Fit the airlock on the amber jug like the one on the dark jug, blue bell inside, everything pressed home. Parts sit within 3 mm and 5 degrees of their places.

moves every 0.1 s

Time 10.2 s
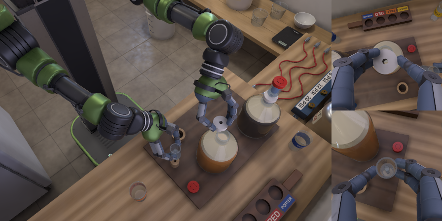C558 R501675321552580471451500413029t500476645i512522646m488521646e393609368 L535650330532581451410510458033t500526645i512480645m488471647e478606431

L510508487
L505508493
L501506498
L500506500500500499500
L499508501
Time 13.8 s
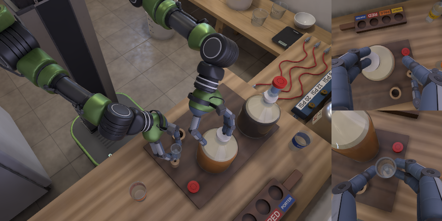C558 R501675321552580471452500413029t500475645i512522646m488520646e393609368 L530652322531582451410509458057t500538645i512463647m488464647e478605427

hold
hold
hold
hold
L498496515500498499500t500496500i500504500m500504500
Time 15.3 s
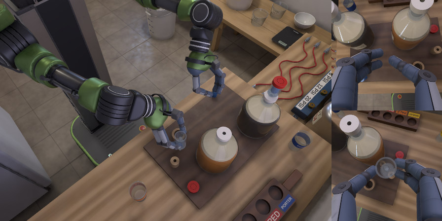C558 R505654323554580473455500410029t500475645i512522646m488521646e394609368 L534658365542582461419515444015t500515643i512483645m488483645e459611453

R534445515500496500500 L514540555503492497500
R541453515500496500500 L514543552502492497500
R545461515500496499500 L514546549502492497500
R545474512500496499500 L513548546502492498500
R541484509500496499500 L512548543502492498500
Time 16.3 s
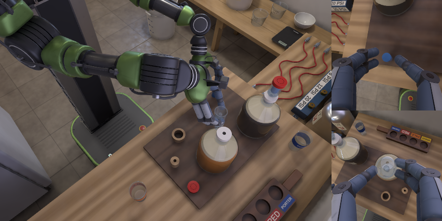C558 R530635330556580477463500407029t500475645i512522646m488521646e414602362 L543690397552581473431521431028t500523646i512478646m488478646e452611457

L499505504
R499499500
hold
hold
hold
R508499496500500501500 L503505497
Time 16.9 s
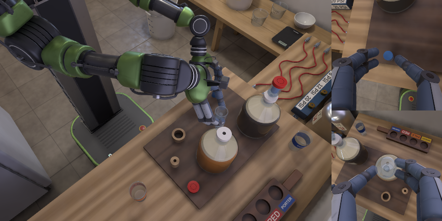C558 R531635330556580478463500407029t500475645i512522646m488521646e415602362 L543691398553581474432522430028t500523646i512478646m488478646e452611457

R516500493501500503500 L507511495
R520501492 L508518494501500500500
R518502493501500503500 L507521495
R511504496 L504519497
R504504498 L501514499t500495500i500503500m500503500
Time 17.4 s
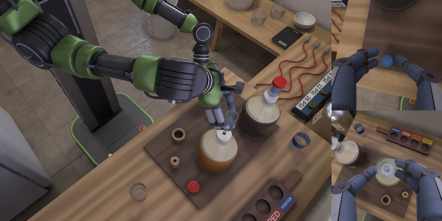C558 R538636327553582478463500407029t500475645i512522646m488521646e422598359 L546698396552581475432522430028t500523646i512478646m488478646e458611455

R499505500 L500508500i500504500m500504500
R498506500 L499503500t500495500i500504500m500504500
R498511500 Lt500496500i500504500m500504500
R499516500 Lt500499499i500499500m500499500
R499517500 Lt500496498i500502499m500502499
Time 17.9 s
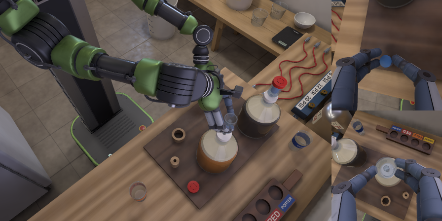C558 R537640327553582478463500407029t500475645i512522646m488521646e422597358 L546700396552581475432522430019t500518645i512482646m488481647e459611454

R499515500 Lt500493497i500504498m500505498
R498510500 Lt500492497i500506498m500507498
L499499500t500494498i500504499m500507498
Lm500508498
Lt500496499
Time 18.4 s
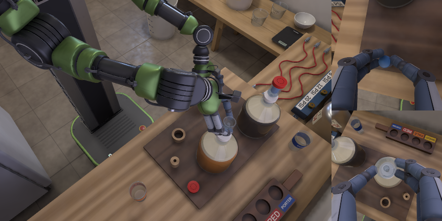C558 R537644327553582478463500407029t500475645i512522646m488521646e422597358 L547700396552581475432522430013t500514644i512487644m488481646e459611454

hold
Li500501500m500509497
Rt500512497i500491498m500491497
R499500501t500521492i500483494m500484494
R499503501t500527488i500479492m500479491
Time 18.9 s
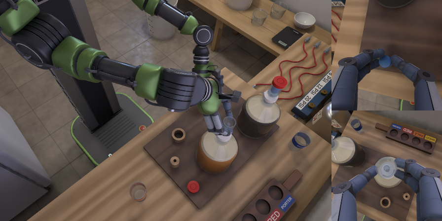C558 R537644327553582478463500407027t500477645i512522646m488520646e422597358 L547700396552581475432522430013t500515644i512488644m488482646e459611454

R499508500i500478492
R498513500i500477491m500479492
R498517500t500528487i500474490m500477491
R498521500t500532485i500471488m500474489
R498523500t500535481i500470487m500472488
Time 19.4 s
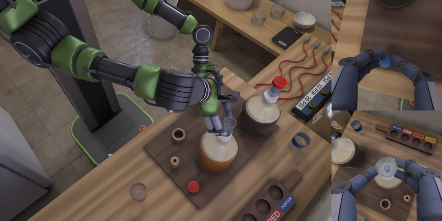C558 R538645327555581478463500407025t500478644i512521646m488519645e422597358 L546699396553581475432522430013t500515644i512488644m488482646e459611454

R498524500
hold
R498518499
R498510499
R498504499
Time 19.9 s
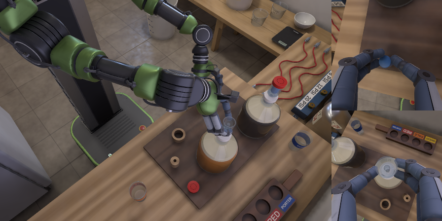C558 R537645327555581477463499407025t500478643i512521646m488519645e422597358 L546700396553581475432522430013t500515644i512488644m488482646e460611454

R499501499
R499499499
hold
R498500500
hold
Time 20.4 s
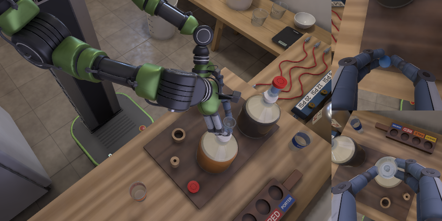C558 R537644327553582478463500407025t500478643i512522646m488519645e422597358 L547700396552581475432522430013t500515644i512488644m488482646e459611454

hold
hold
Rt500519493i500484495m500485495 L498483498500501500500
R498499499t500499500i500499500m500499500 L497467495500502500500
Rt500499500i500501500m500501500 L495449487500505500500
R499498500t500498500i500503500m500503500 L492441479500507500500
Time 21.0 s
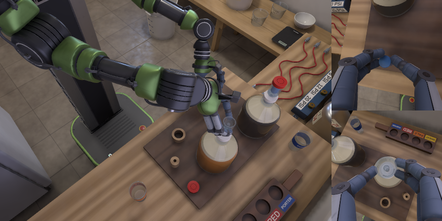C558 R537644327553582478463500407030t500475644i512523646m488521646e422598358 L546690393552581473430522432013t500515644i512488644m488482646e457611455

R499488500t500498500i500504500m500504500 L490436470500509500500
R498478500t500501500i500501500m500501500 L488436464500509500500
R495473498t500494500i500507500m500507500 L487437460499510500500
R489476495499498500500t500493501m500507501 L486439458499510500500
R476482486498496500500t500492501m500507501 L485441456499510500500
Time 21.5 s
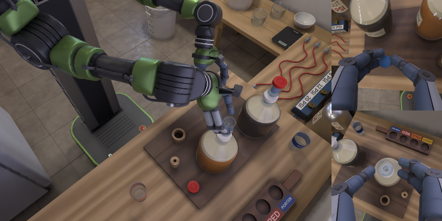C558 R536637326553582478463499407043t500469645i512530647m488528646e422598358 L542665379548581467422522442013t500515644i512488644m488482646e456611456

R464488476497493499500t500497501 L485442454500509500500
R459501467496492499500 L486444452500509500500
R461516463495491499500 L486445450500509500500
R469536464495491500500m500501500 L486447448500510500500
R477550467495490500500 L487449446499510500500m500510497
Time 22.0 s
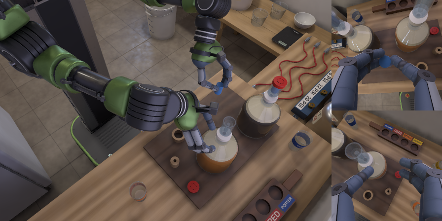C558 R522641313556580480474494404047t500467645i512531646m488531647e414601355 L536644359543581461415522452013t500515644i512488644m488482646e464611449

R482559470495490500500 L489453443499510500500
R484560473495490499500 L490458442499509500500
R484554476495492499500 L493467445500508500500
R484545479496493499500 L495476450500507500500
R485532483497495500500 L497486462500506500500
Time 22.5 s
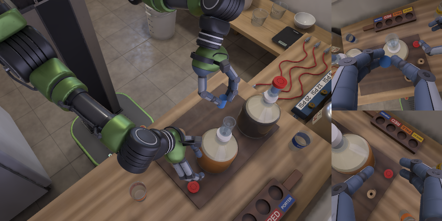C558 R516663303560578482486489402047t500467645i512531646m488531647e414599349 L533630337539581456410522462013t500515644i512488644m488482646e475607434

R488521488498496500500 L498493473
R493510493 L499497485
R496505498 L500498493499501500500
L500499499
hold
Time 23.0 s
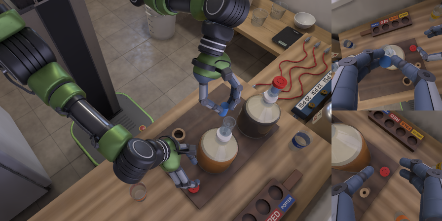C558 R514667300560578483489487401047t500467645i512531646m488531647e415597347 L533629332537581455409522464013t500515644i512488644m488482646e478605429

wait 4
L499500501
hold
hold
hold
R499502501 L499499501
R499505501e502505499 Le502505497
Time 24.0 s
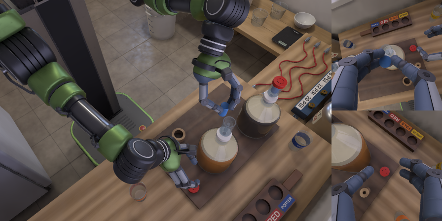C558 R514667300560578483488487401047t500467645i512531646m488531647e415597347 L533629332537581455409522464013t500515644i512488644m488482646e478605429

R499509501e502510499 Le503509496
R499513501e501516499 L499498501e505514494
R499517501e501518499 Le505516493
R499521501e502521499 Le506518492
R499523501e502523498 Le507520492
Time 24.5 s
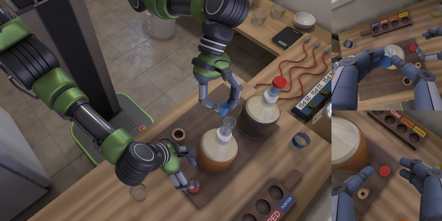C558 R514673300560578483488487401047t500467645i512531646m488531647e415603347 L533629332537581455409522464013t500515644i512488644m488482646e479610427

R499525500e502525498 Le507522491
R499527500e502526498 Le508523490
R499528500e502527498 Le508523489
R499528501e502528499 Le509523489
R499527501e502528499 Le509522489
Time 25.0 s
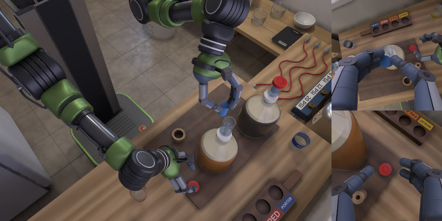C558 R514684300560578483488487401047t500467645i512531646m488531647e415614347 L533629332537581455409522464013t500515644i512488644m488482646e481619424

R499526501e502527499 Le509521489
R499524501e502525499 L500499501e509519489
R499522501e502522499 Le508517490
R499519501e502518499 L499500501e507514491
R499515501e502515498 L499500501e506511493
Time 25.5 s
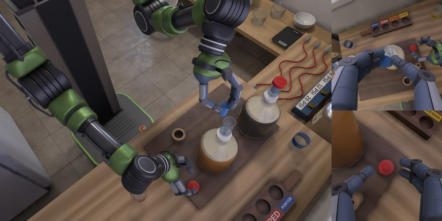C558 R514694300560578483488487401047t500467645i512531646m488531647e415624347 L533629332537581455409522464013t500515644i512488644m488482646e484627420

R499511501e502510498 Le504508494
R499507501e502506498
hold
hold
hold
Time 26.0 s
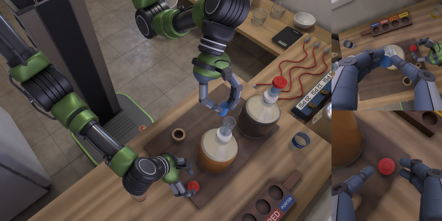C558 R514697300560578483488487401047t500467645i512531646m488531647e415627347 L533629332537581455409522464013t500515644i512488644m488482646e485630419

hold
R505505499 L506500492501500498500
R510510498 L511501484503500497500
R512516497 L513503481503500496500
R509519497 L511505485503500497500
R505518499 L506506491
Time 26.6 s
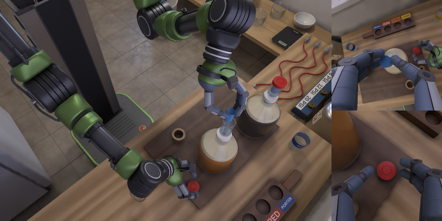C558 R517702299560578483488487401047t500467645i512531646m488531647e420623343 L537630327540581457410526465013t500515644i512488644m488482646e487627415

R502514501t500504500i500496500m500496500 L502506497
R500508502t500505500i500495500m500495500 L499508500
R500503501m500495500 L499511501
Rt500504500i500495500m500495500 L499514501
Rt500505500i500496500m500496500 L500515500t500497499m500507497
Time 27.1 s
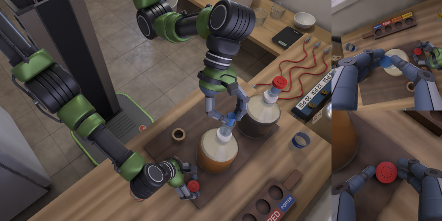C558 R518705299560578483489487401038t500471645i512526646m488526647e423620341 L538633326541581458410527465013t500515644i512488644m488482646e487627416

Rm500499500 L500512500t500499500m500503499
R499501500t500502500i500499500m500498500 L500508500t500501500i500499500m500499500
Rt500505499i500498499m500495499 Lt500502500i500498500m500498500
Rt500508498i500496499m500493498 Lt500503500i500496500m500497500
Lt500505500i500495500m500496500
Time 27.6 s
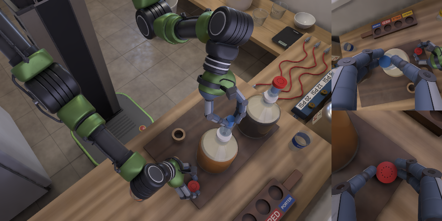C558 R518705299560578483488487401034t500473645i512522646m488525647e423620341 L538636326541581457410527465016t500516644i512486644m488479646e486628417

Rt500508498i500495499m500491498 L499500501
L499496501t500506501i500497501m500498500
L499491501i500496501m500501500
L499490500t500503501i500496502m500501500
L499491500i500496501
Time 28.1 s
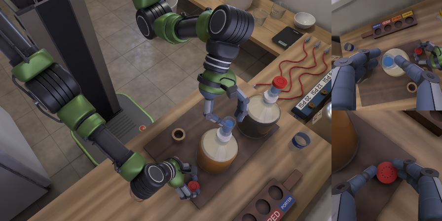C558 R519705299560578483488487402031t500474645i512518645m488525646e423620341 L538635326541581458410527465027t500523645i512480645m488477646e486628416

Li500497501
hold
hold
hold
R498486502 L498497515498498501500t500509500i500491500m500491500
R497470504500501500500 L496494530496495503500t500513500i500487500m500487500
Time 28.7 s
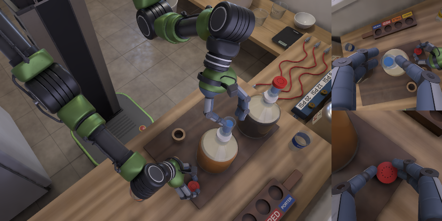C558 R518705299560578483488487402031t500474645i512518645m488526647e423621341 L538634326541581458410526465032t500525646i512476646m488476646e486628416

R494451510t500506499i500501500 L495493548493492504500i500488500
R490439516499502500500t500503500i500503501m500493499 L496494560491490506500
R488432522t500504499i500502500m500492498 L499500568490488506500
R488431524500502500500t500505499i500501500m500491498 L503505570490488507500
R491431525t500507498i500499500 L505510568490488507500
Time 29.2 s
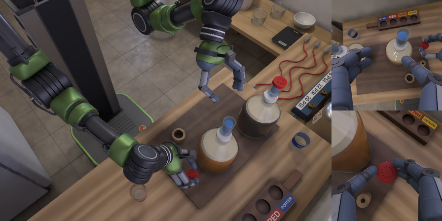C558 R516683305560578481486487402032t500474645i512519645m488526647e412630352 L537633348541579454414515451054t500536645i512465646m488465646e480636433

R494432525500502500500i500498500m500490498 L507512564491488507500
R498432525500502500500t500508498 L506511556492490506500
R501432526m500489497 L504508548493491505500
R507432527500502499500 L502505536495493503500
R513434529 L500502526497495502500
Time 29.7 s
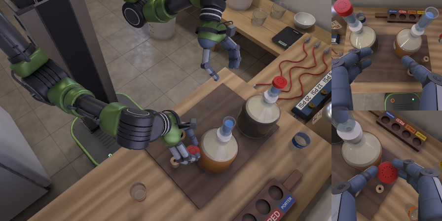C558 R515656315559578480484487402030t500475645i512518645m488526647e410632356 L540637370540577450421502439054t500536645i512465646m488465646e469640447

R520439530500502500500
R526446531t500504499i500501500m500490498 L499500507
R531458530501502500500t500502500i500503501m500492498
R531471528
R526484522
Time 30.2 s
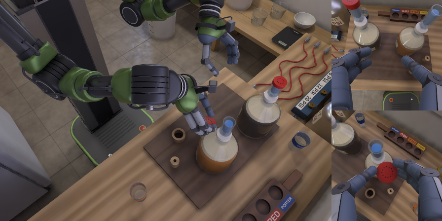C558 R525636326558578479481487403032t500473645i512520646m488526647e420628357 L540637373541577450422501437054t500536645i512465646m488465646e467640449

R519492516
R510497510
hold
hold
hold
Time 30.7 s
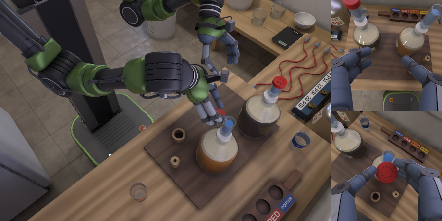C558 R531634330559578479481487403033t500473646i512520646m488525647e424626358 L540637373541577451422501437054t500536645i512465646m488465646e467640449

hold
hold
R508499496499500500500
R517499492499500501500
R523499490
R521500491499500502500
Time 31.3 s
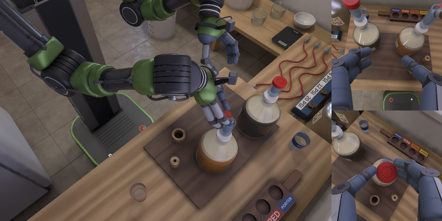C558 R536635328558579478481487403033t500473646i512520646m488525647e427624356 L540637373541577451423501437054t500536645i512465646m488465646e467640449

R515502493
R508503496
R502504498
R499504500
R498505500
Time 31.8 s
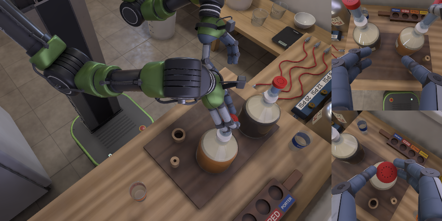C558 R539636327557579477481486403033t500473646i512520646m488525647e430621355 L540637374541577451422501437054t500536645i512465646m488465646e467640449

R499505500
R499504500
hold
hold
hold
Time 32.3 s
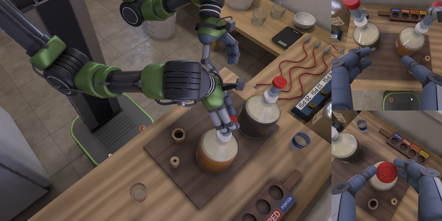C558 R539638327557579477481486403033t500473646i512520646m488525647e430622355 L540637373541577451422501437054t500536645i512465646m488465646e467640449

hold
hold
R499500500t500506499i500499500
Rt500505499m500494499
Rt500502500m500498500
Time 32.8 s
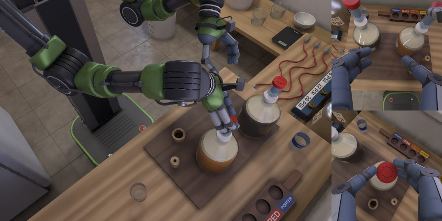C558 R539638327557579477481486403032t500473646i512520646m488526647e430622355 L540637373541577451422501437054t500536645i512465646m488465646e467640449

Rt500499500i500501500m500501500
Rt500497500i500503500m500502500
R498497501t500496500i500505500m500503500
R499492503t500495500i500506500m500504500
R500486506500500499500t500493500i500512501m500507500
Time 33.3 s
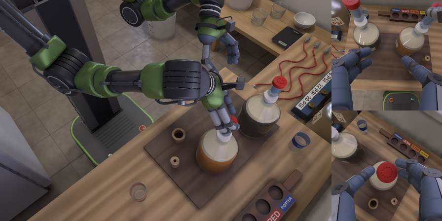C558 R539637327557579477481486403042t500468646i512525646m488530647e430622355 L540637373541577451422501437054t500536645i512465646m488465646e467640449

R502486516i500511501
R503490524501500498500
R503499526i500504500
R502507521
R501513512500500499500
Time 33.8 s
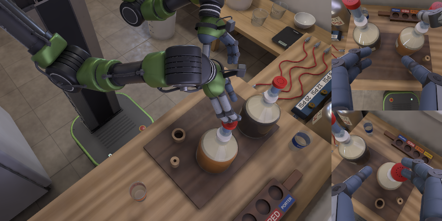C558 R541635335558578478481487403053t500464646i512534647m488534647e430622358 L540637374541577451422501437054t500536645i512465646m488465646e467640449

R500517506
R499517502
R498520501
R498520500
R498517499m500496501
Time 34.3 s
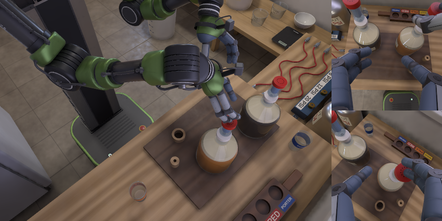C558 R541637336560576475481484403056t500464646i512535647m488539645e429623360 L539637374541576450423501437054t500536645i512465646m488465646e468640449

R498507498
R498496498m500494502
R498490498m500493502
R498486499
R498487500m500495501
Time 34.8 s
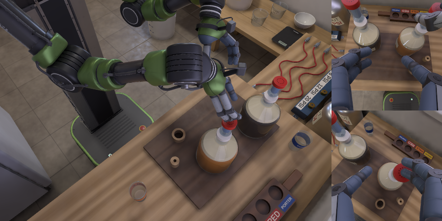C558 R541635335558578477481486403053t500464646i512535647m488533647e430623359 L540637373541577451422501437054t500536645i512465646m488465646e468640449

Rm500501500
hold
Rm500503499
hold
hold
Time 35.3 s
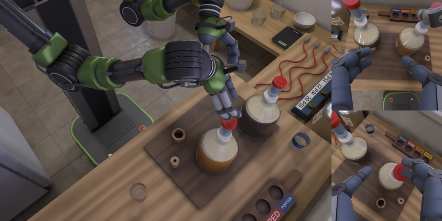C558 R541633336559578478481487403054t500464646i512535647m488535647e431622359 L540637374541577451422501437054t500536645i512465646m488465646e467640449

hold
R496500489
R493501479
R492507473
R493514476
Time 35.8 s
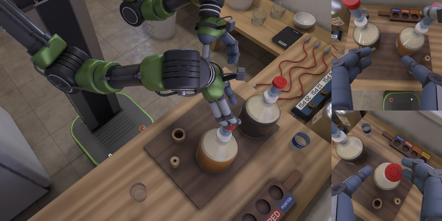C558 R539634330559578478481487403054t500464646i512535647m488535646e430622357 L540637374541577450422501437054t500536645i512465646m488465646e467640449

R495517484
R497517492t500504500i500496500m500496500
R498512497t500511500i500489500m500489500
R498507500t500504499i500497499m500497500
Rt500503500i500497500m500498500
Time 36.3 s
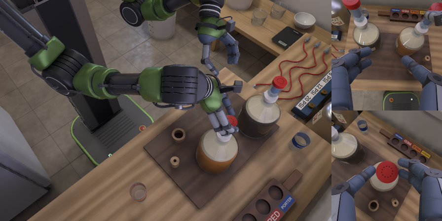C558 R539640327559578478481487403041t500471645i512529647m488529647e428623356 L540637374541577451422501437054t500536645i512465646m488465646e467640449

Rt500502500i500499500m500499500
R499500500t500505499i500496499m500496499
R499499500t500503500i500497500m500497500
R499497500t500501500i500499500m500499500
R499495500t500503499i500499500m500498500
Rt500506498i500497499m500496499
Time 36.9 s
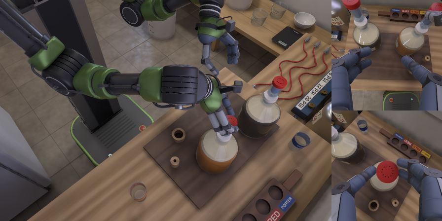C558 R539640327559578478481487403037t500473645i512526646m488528646e428623356 L540637373541577451422501437054t500536645i512465646m488465646e467640449

hold
Rt500505499
Ri500498500m500496499
hold
R498498500
Rt500502500m500498500
R498499500t500500499i500501500m500501500
Rt500499500i500503500m500502500
Rt500497500i500504500m500503500
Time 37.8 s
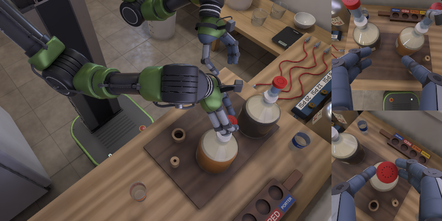C558 R539639327559578478481487403037t500472645i512524646m488528646e428623356 L540637373541577451422501437054t500536645i512465646m488465646e467640449

R497495500t500496500i500505500m500504500
R494486501t500492500i500509500m500508500
R482478502t500484500i500517501m500515500
R463474504t500485500i500517501m500514500
R445477505
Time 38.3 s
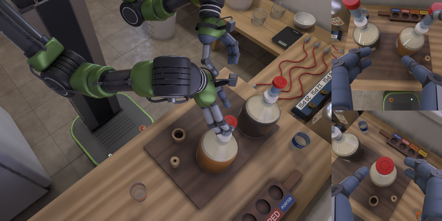C558 R533633327559578478481487403069t500456645i512541647m488543647e427624356 L540637373541577451422501437054t500536645i512465646m488465646e467640449

R433482507
R432488507
R437492506
R449496505i500501500
R462498504
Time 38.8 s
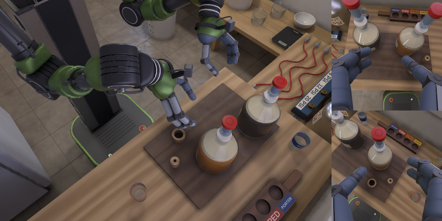C558 R509629330559578478481487403074t500454645i512545647m488545647e412632359 L540637373541577451422501437054t500536645i512465646m488465646e467640449

R475499503
hold
hold
hold
hold
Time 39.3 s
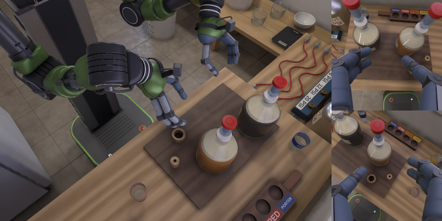C558 R505629330559578478481487403074t500454645i512545647m488545647e408634360 L540637373541577451422501437054t500536645i512465646m488465646e468640449

hold
hold
hold
hold
hold
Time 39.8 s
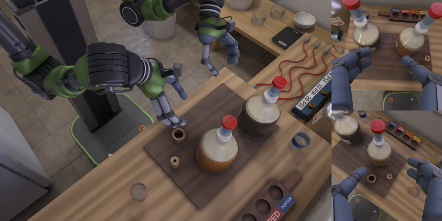C558 R505629330559578478481487403074t500454645i512545647m488545647e408634361 L540637373541577451422501437054t500536645i512465646m488465646e468640449

done
